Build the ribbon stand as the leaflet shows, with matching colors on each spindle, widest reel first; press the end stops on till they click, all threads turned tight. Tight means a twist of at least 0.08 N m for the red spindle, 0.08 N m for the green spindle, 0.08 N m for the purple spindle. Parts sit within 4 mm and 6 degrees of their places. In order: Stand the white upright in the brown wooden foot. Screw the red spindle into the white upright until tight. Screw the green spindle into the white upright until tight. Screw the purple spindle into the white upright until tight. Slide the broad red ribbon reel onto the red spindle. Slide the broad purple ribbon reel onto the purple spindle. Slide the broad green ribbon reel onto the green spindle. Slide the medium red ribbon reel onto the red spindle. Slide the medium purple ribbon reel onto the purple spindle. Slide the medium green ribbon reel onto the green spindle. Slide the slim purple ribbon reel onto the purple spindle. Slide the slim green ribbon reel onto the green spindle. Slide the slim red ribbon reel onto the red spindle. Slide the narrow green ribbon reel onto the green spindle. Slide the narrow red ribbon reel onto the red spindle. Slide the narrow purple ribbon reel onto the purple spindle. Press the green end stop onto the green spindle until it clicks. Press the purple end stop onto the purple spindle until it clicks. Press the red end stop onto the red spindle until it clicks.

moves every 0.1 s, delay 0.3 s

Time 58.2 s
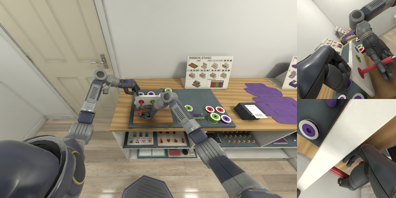C545 R483632352402520499520598501039t514513625i524571625m506563624r490541561l478540557e563611284 L479609370544590505411544491000t521456580i517451624m506456574r490460566l478461560e420609303 E514545

R520501502t500518499m500513502r500500502l500499501 Li502511496
R521499501t500521498m500510501r500500502
R522497501t500524497
R519494501t500527496m500499500r500499501l501500501 Li502512495
R503485501t501521496m500495500e505494504
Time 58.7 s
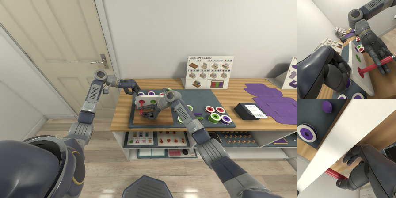C545 R489631351402521499521598500049t515509625i524571625m506574626r490541564l478540558e566611283 L479609370544590505411545491000t521456580i517450625m506456574r490460566l478461560e421609302 E514545

R487477501t500498500m500495499
R472493500t499489502m500496499 Li502510496
R465514500t499488503l500499500
R481529500t500493501 Li501510496
R501532500 Li500509496
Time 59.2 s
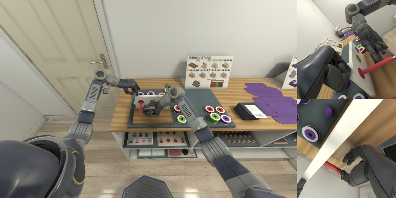C545 R487625351402521499521598500027t515530623i524571625m506572625r490540566l479540559e566609285 L479609370544590505411544491000t521456580i518453624m506456574r490460566l478461560e420608302 E514545

R511520499
R514513499t501508500m500505501
R517508501t501511500m500510502
R519504502t501514499m500512502
R520501501t501518499m500512502
